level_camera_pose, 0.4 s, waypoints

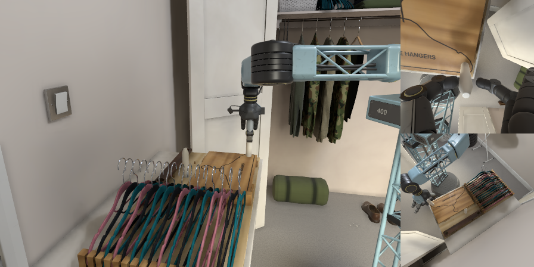R 225 424 1276, 2 100 5, 15 -5 99, 36, tips 0 -31 157, 30 124 157, 0 28 160, -30 124 157. Base. Camera 541, 0 30 96, 100 1 0
R556606569502600505515495599036t500500500i500500500m500500500r500500500 B500500500

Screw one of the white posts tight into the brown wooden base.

R556606569499600505454495589036m500501500r500499501
